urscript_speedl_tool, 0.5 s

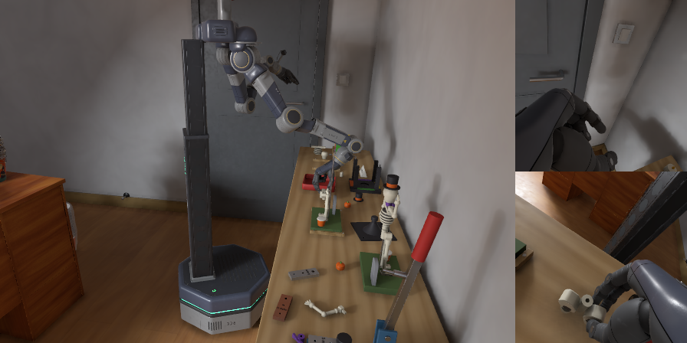R 294 610 1413, -2 99 -14, -99 0 14, 15, tips 15 31 124, 24 61 125, 6 60 125, -10 40 65, -21 39 59. L 242 238 2206, 73 65 -20, -26 -1 -97, 14, tips 15 -26 124, 15 -68 125, 7 -44 74, -10 -40 66, -22 -39 59. Base. Camera 648, 0 35 94, 100 -1 0

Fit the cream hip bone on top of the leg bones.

speedl(in_tool([0.004, 0.002, -0.026, 0.00, 0.00, 0.00]), a=5) # right
rq_move(255) # right
set_thumb([-0.001, 0.009, -0.002]) # right
set_index([0.000, -0.005, 0.000]) # right
set_middle([-0.001, -0.005, -0.003]) # right
set_ring([0.000, 0.000, -0.008]) # right
set_little([0.002, -0.001, -0.006]) # right
speedl(in_tool([0.000, 0.000, 0.000, 0.00, 0.00, 0.00]), a=5) # left
rq_move(218) # left
set_thumb([0.000, 0.000, 0.000]) # left
set_index([0.000, 0.000, 0.000]) # left
set_middle([0.000, 0.000, 0.000]) # left
set_ring([0.000, 0.000, 0.000]) # left
set_little([0.000, 0.000, 0.000]) # left
set_base([0.000, 0.000, 0.000])
